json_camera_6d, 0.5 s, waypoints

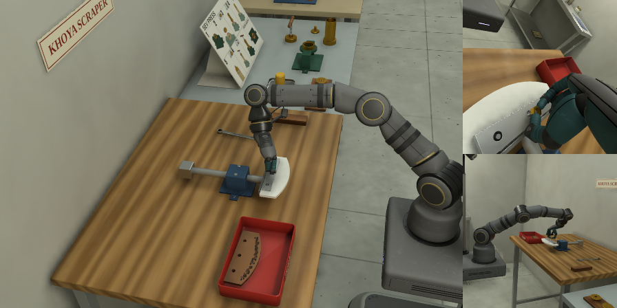R 110 47 1415, 6 77 64, 13 62 -77, 3, tips 15 27 90, 16 49 91, 5 38 54. Base. Camera 1023, -6 -77 -63
{"arm": {"position": [0.110, 0.047, 1.415], "rotation": [0.989, -0.133, 0.064, 0.133, 0.624, -0.770], "gripper": 0.003, "thumb": [0.015, 0.027, 0.090], "index": [0.016, 0.049, 0.091], "middle": [0.005, 0.038, 0.054]}, "base": [0.000, 0.000, 0.000]}

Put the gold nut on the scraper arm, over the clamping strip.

{"arm": {"position": [0.110, 0.052, 1.418], "rotation": [0.989, -0.132, 0.064, 0.133, 0.624, -0.770], "gripper": 0.000, "thumb": [0.015, 0.030, 0.088], "index": [0.016, 0.045, 0.090], "middle": [0.005, 0.038, 0.054]}, "base": [0.000, 0.000, 0.000]}
